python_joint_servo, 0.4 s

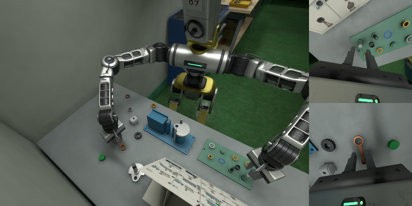R joints 97 42 -113 74 -80 74 -39, 535 -286 57, 0 0 -100, 93 -36 0, 26. L joints 111 57 -124 90 -78 75 -23, 472 352 95, 0 0 -100, -78 -63 0, 32. Torso joints 348. Base. Camera 786 74 764, -60 -29 -75, -38 92 -5
right.servo_j([1.690, 0.733, -1.967, 1.296, -1.394, 1.289, -0.686])
right.gripper.move(0.026)
left.servo_j([1.946, 1.001, -2.161, 1.573, -1.368, 1.308, -0.409])
left.gripper.move(0.032)
torso.move(0.348)
base.move(0.000, 0.000, 0.000)

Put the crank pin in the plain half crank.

left.servo_j([1.893, 0.991, -2.165, 1.559, -1.386, 1.256, -0.408])
